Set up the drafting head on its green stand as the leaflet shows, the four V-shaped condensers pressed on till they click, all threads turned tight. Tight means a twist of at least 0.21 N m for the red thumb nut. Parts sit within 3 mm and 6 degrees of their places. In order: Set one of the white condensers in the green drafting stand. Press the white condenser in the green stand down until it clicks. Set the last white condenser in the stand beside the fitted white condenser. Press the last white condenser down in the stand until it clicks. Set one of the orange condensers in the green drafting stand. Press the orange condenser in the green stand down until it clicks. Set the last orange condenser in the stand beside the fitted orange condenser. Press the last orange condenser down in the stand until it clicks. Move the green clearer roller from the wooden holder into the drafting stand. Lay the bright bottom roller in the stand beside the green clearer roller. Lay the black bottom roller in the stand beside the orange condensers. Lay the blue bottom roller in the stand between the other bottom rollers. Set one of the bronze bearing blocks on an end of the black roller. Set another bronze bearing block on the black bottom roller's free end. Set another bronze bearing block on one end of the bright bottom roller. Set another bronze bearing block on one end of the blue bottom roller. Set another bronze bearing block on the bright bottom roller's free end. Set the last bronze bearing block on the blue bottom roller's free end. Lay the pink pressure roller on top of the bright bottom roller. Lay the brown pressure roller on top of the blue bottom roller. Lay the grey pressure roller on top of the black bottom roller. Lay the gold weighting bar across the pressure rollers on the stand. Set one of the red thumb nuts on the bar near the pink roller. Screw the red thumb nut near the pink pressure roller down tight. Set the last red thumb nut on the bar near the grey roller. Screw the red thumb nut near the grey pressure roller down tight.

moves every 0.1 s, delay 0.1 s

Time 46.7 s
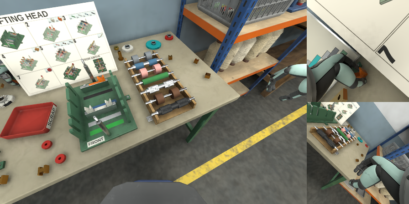C556 R586567306500600500459500591023t513522605i518557606m503557605e629571240 L332611358495599513539514409013t512479604i513443605m505463562e377547271 E500542

Lt500495500i500505500
Lt500495500i500505500
Lt500496500i500505500
Lt500495500i500505500
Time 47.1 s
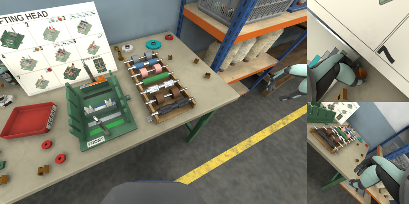C556 R586567306500600500459500591023t513522605i518557606m503557605e629571240 L332611358495599513539514409006t513474605i513448605m505463562e377547271 E500542

Lt500495500i501505500
Lt500498499i500503499
Lt501494498i501506498m500500499
Lt501490496i502510496m500500497
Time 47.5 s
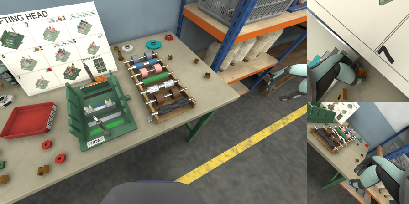C556 R586567306500600500459500591023t513522605i518557606m503557605e629571240 L332611358495599513539514409004t513474605i513450606m505463562e377547271 E500542

L500497498t501489496i502510496
L500485498t501488496i502511496m500500497
L501470499t501489497m500500497
L502455499
